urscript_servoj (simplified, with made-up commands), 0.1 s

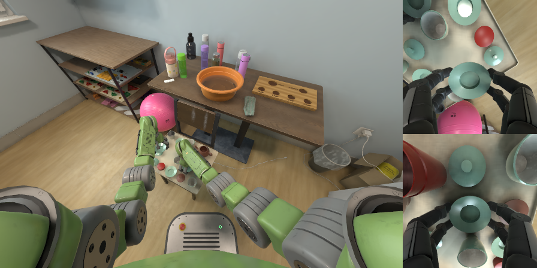R joints -36 28 4 47 151 94 38, 477 93 472, 0 -1 -100, -87 49 0, 63, tips 18 -40 147, 18 39 147, -18 39 147, -18 -39 147. L joints 9 16 30 45 144 111 68, 574 279 557, 0 0 -100, -40 92 0, 61, tips 18 39 147, 18 -38 146, -18 -38 147, -18 38 147. Torso joints 505. Base. Head 0 53. Camera 108 1 1343, 60 0 -80, 0 -100 0
right: servoj([-0.6347, 0.4930, 0.0651, 0.8149, 2.6417, 1.6448, 0.6564])
right: rq_move(128)
right: set_thumb([0.018, -0.040, 0.147])
right: set_index([0.018, 0.039, 0.147])
right: set_middle([-0.018, 0.039, 0.147])
right: set_ring([-0.018, -0.039, 0.147])
left: servoj([0.1634, 0.2779, 0.5282, 0.7874, 2.5138, 1.9372, 1.1875])
left: rq_move(132)
left: set_thumb([0.018, 0.039, 0.147])
left: set_index([0.018, -0.038, 0.146])
left: set_middle([-0.018, -0.038, 0.147])
left: set_ring([-0.018, 0.038, 0.147])
set_torso([0.505])
set_base([0.000, 0.000, 0.0000])
set_head([-0.0003, 0.9291])

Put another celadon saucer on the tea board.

right: servoj([-0.6344, 0.4614, 0.0976, 0.8565, 2.6183, 1.7002, 0.6324])
right: rq_move(134)
right: set_thumb([0.018, -0.038, 0.147])
right: set_index([0.018, 0.038, 0.147])
right: set_middle([-0.018, 0.038, 0.147])
right: set_ring([-0.018, -0.038, 0.147])
left: servoj([0.1561, 0.2738, 0.5480, 0.7912, 2.4994, 1.9662, 1.1711])
left: rq_move(136)
left: set_thumb([0.018, 0.037, 0.146])
left: set_index([0.018, -0.037, 0.146])
left: set_middle([-0.018, -0.038, 0.146])
left: set_ring([-0.018, 0.038, 0.146])
set_base([0.000, 0.000, 0.0002])
